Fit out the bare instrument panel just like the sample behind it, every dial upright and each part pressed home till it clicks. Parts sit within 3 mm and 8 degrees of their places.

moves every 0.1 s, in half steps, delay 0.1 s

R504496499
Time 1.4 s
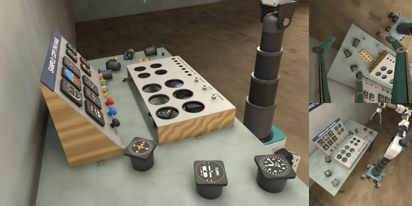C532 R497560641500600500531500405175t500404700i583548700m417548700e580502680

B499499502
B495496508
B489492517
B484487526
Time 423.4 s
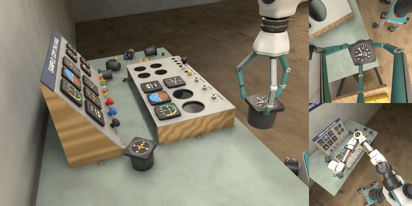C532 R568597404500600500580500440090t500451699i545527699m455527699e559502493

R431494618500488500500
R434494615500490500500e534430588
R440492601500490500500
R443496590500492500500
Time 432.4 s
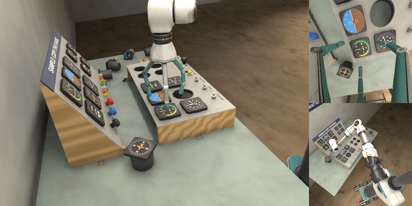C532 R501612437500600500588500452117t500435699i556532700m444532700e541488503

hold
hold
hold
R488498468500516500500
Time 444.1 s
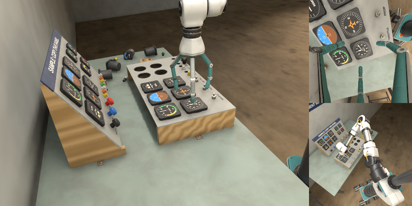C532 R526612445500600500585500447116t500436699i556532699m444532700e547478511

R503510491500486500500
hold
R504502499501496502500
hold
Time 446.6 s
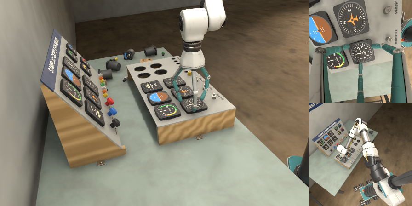C532 R526622444500600500588500452081t500454699i540524698m459524699e543483506

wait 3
R504508501
R504506501
R504502501
R504498501
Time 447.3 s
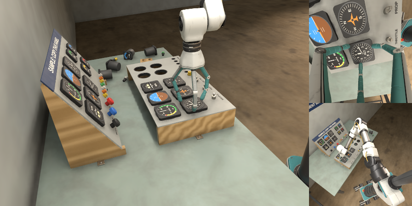C532 R526622444500600500588500452081t500454699i540524699m459525699e543483506

R504494501
R504490499
R504486499
R504482499
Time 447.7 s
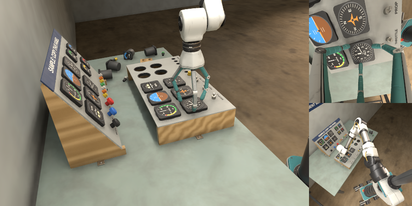C532 R526622444500600500588499452081t500455699i540524699m459525699e544483507

R504478501
R506474500
R506468500
R506464500e508492514
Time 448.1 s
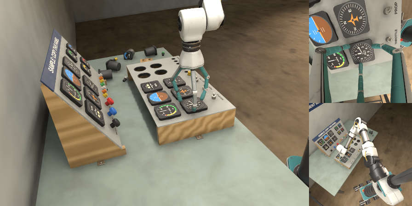C532 R526620444501600500588499452081t500455698i541525700m459526699e544481508

R506460500
R502446499t500544488i444466478m555466479
R502436501
R504434501
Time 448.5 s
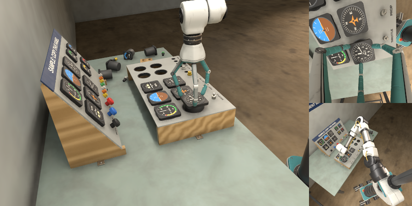C532 R526614444500600500588500452081t500455698i540525700m459526699e547478511

R502448501
R504464499
hold
R502488499
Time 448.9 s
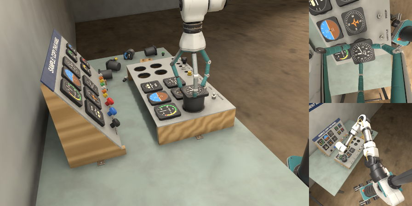C532 R526606444500600500588500452081t500455698i540525700m459526699e549475513

hold
hold
hold
R502506501t500541489i447468480m552468481
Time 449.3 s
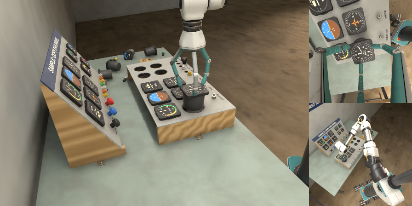C532 R526606444500600500588500452081t500455698i540525700m459526699e549475513

R502518501t500538491i451470483m548470484
R502534501t500535492i454472485m545472486
R502544499t500533493i457473487m543473487
R502552501t500532493i458474487m541474488
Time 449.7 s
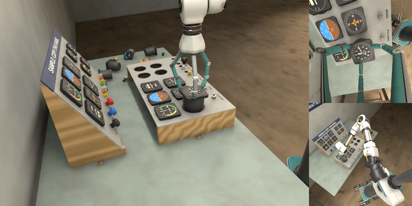C532 R526611444500600500588500452081t500455698i540525700m459526699e547477511

R502554501t500531494i459475488m540475489
R504548501t500530494i460475489m539475489
R504540501t500529494i461476489m538476490
R504524499t500520497i472482494m528482494
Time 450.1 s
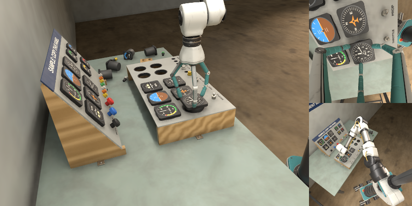C532 R526620444500600500588500452081t500455698i540525700m459526699e544481508

Rt500501500i493494499m507494499
Rt500488501i508503500m492503500
R502496501t500486501i511505500m490504500
Ri512507500m489506500
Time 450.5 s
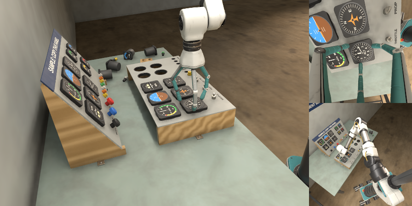C532 R526621444500600500588500452096t500445699i547527700m453527700e544482507

Rt500497500i505503500m496502500
Ri501500500
Ri499499500
hold
R502500501
R502504501
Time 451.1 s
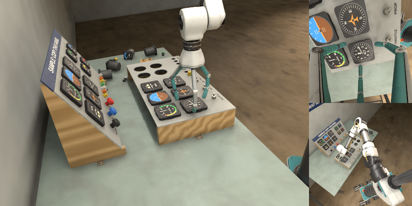C532 R526621444500600500588500452104t500441699i551529700m449529699e544482507

R504506501
R504508499
R504508499t500503500i498499500m502499500
R502506499t500509500i493496500m507496500
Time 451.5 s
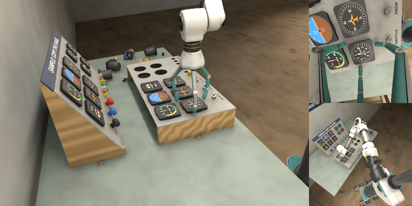C532 R526623444500600500588500452103t500442699i551529700m450529699e543483506

Rt500512500i490494500m510494500e500510500
Rt500512500i490494500m510494500
Rt500505500i494496500m507496500
Rt500516498i480488497m520488497
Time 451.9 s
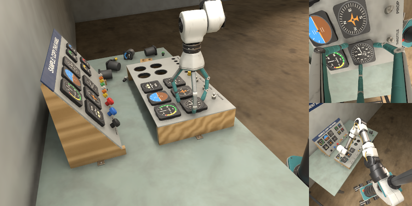C532 R526623444500600500588500452092t500448700i546526700m454527700e543484506

Rt500527495i466480493m534480493
Rt500530495i463478492m537478492
R504496501m536477492
R504482501
R504462501
R502436499
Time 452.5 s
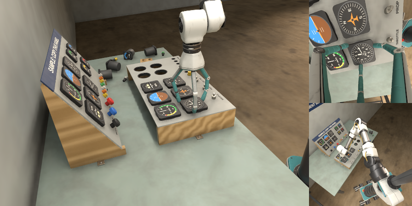C532 R526623444500600500588500452089t500450699i544527699m455527699e544483507

R504418501
R504410501
R504416501e526468530
R504436499e517484522
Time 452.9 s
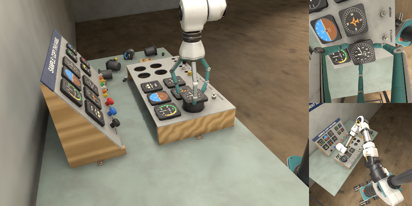C532 R526611444500600500588500452089t500450699i544527699m455527699e548476512

R504460499i465476492m536476492
hold
R502490501
hold
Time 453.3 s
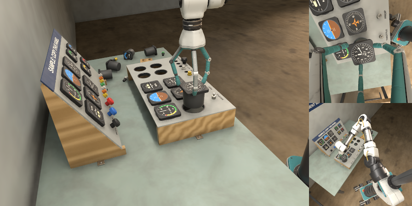C532 R526605444500600500588500452089t500450699i544526699m456527699e550475514

hold
hold
R534482494
R563470486
R589460470
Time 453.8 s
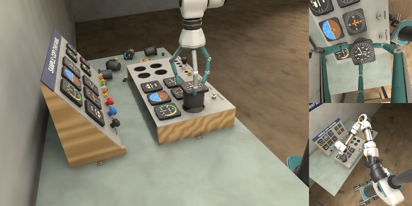C532 R528604444500600500588500452089t500449699i544526699m456527699e550474515

R593460454
R574470439i465476492m535475492
R547484426
R527492415
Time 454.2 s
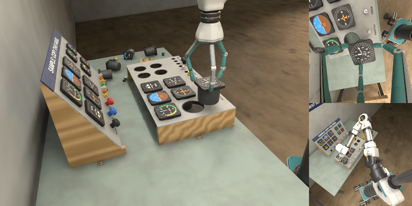C532 R541598436499600500588501452089t500449699i544526699m456527699e548476512

R519496407
R512504407
R503516412
R484546417
